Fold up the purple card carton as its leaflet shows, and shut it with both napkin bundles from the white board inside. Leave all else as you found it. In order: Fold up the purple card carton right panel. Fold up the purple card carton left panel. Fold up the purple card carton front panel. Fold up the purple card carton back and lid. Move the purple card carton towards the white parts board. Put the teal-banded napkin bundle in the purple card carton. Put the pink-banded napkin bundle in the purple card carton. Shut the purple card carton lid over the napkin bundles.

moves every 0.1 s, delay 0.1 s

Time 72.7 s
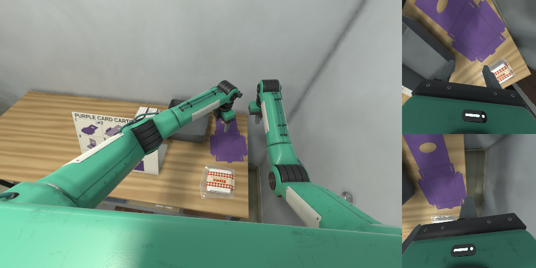C554 R569671391505600500600495500000e567631298 L524672385500600500549500413070e453608324

hold
R499498498 L499498498
R498497498 L498498497
hold
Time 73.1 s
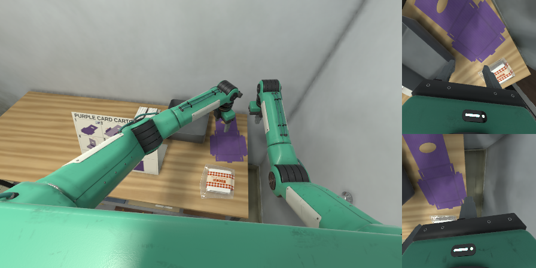C554 R569671390505600500600495500000e566631298 L524672385500600500549500413070e453608324

hold
hold
R500501499 L500500499
R500505498e499503503 L499504499e502502502
R500511498e499510503 L499510499e502509502
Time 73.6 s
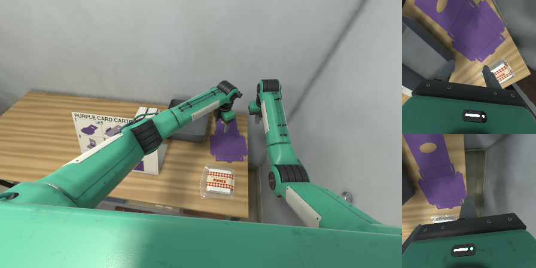C554 R569671390505600500600495500000e566631298 L524672385500600500549500413070e453609324

R499516499e500516503 L499517499e502516501
R499521500e500518503 L499522499e504520500
R499526499e500519502 L499526499e505522499
R499524498e500519502 L499523498e504521499
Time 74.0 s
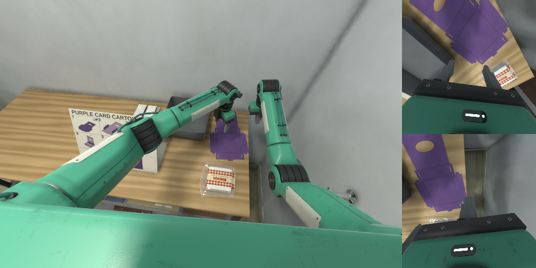C554 R569671391505600500600495500000e566631298 L524672385500600500549500413070e453608325

R499520498e500518503 L500520498e503519500
R500518499e500518503 L499519499e503519501
R499519499e500519503 L499519499e503520500
R499521499e500519503 L499521499e503521500
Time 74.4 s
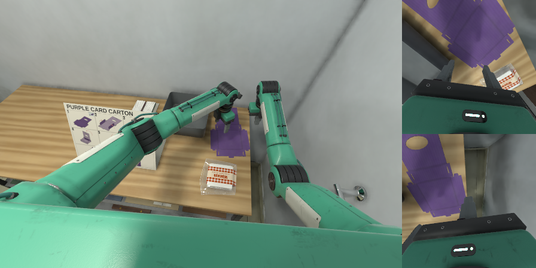C554 R569672390505600500600495500000e566631298 L524673385500600500549500413070e453608325

R499521499e500519503 L499522499e503520500
R500520499e500519503 L499521498e503520500
R500520499e500519503 L499520499e503520500
R499520499e500519503 L499520499e503520500
